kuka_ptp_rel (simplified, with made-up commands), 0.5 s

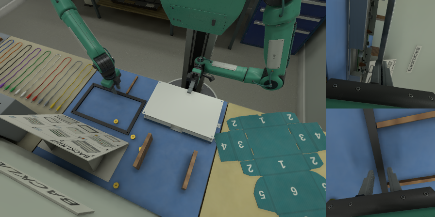R joints 69 68 -112 119 -121 59 -28, 389 -345 796, -1 0 -100, -100 0 1, 30. L joints 7 27 -98 108 -86 -96 9, 280 49 829, 100 -1 0, 0 0 100, 1. Torso joints 710. Base. Camera 793 131 1549, -44 -21 -87, -38 93 -3

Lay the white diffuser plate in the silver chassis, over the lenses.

R: PTP_REL {A1 -0.02, A2 -0.33, A3 0.11, A4 -0.13, A5 0.07, A6 0.12, A7 0.16}
L: PTP_REL {A1 0.03, A2 0.12, A3 0.01, A4 -0.13, A5 0.05, A6 0.04, A7 0.26}
L: GRIP(0.0)
